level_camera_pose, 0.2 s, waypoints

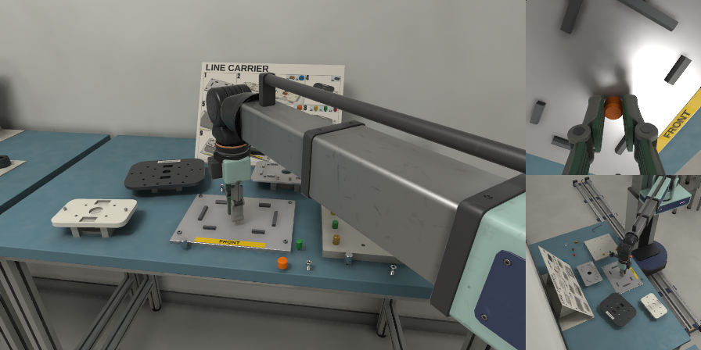R -60 396 598, 0 100 0, 36 0 -93, 16. Base. Camera 1279, 0 46 89, 100 0 0
R485599399500600500536500407016 B500500500

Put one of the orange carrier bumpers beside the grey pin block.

R487595400500600500536500407008
